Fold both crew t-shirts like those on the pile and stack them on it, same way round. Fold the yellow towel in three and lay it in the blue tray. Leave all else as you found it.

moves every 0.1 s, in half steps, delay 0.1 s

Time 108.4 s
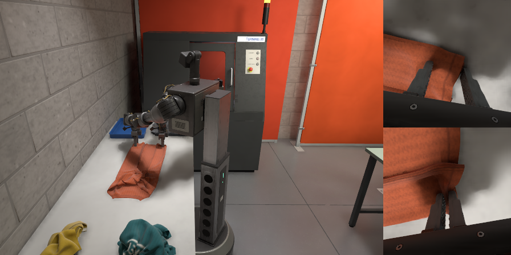C523 R446733702501600500500500600007e458634753 L392733708500600491500509600046e417657650

hold
L500504500
hold
L500506500
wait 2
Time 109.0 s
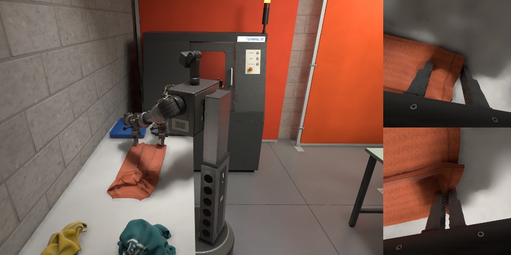C523 R446733702500600501500499600007e458634753 L392734708500600492500508600046e417657650

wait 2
L499506494500500500490
L499506486500500500490
L500506478500500500490
L499504474498500500490
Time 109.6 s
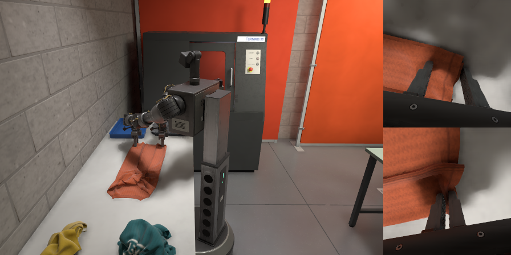C523 R446733702500600500500500600007e458634753 L392734707500600492500508600040e417658649

L500504478498500500490
L499506486500500500490
L499506494500500500490
L500506500500500500490
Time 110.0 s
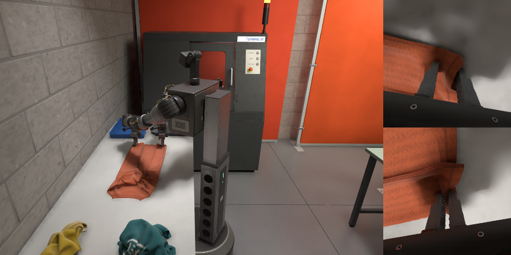C523 R446733702501600501500499600007e458634753 L392734703499600492500508600027e417661647

L500506500500500498490
L500506500500500498492
L500506500500500500492
L500506500500500500495
